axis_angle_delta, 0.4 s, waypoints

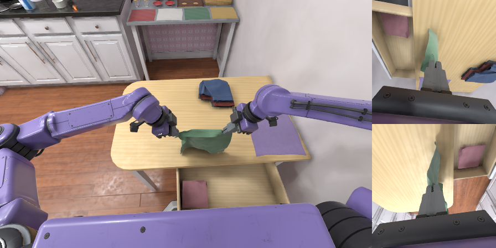R 405 -183 1001, 7 37 -93, -100 1 -7, 2. L 406 25 1003, 8 -37 -93, 100 0 8, 2. Base. Head -3 58. Camera 119 -4 1522, 53 -3 -85, -5 -100 0

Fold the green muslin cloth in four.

right position: 6.2 -0.1 -4.2; rotation: 0.06 1.00 -0.08 1.8; gripper: 0.2
left position: 6.2 0.0 -4.3; rotation: -0.05 1.00 -0.03 1.7; gripper: 0.0
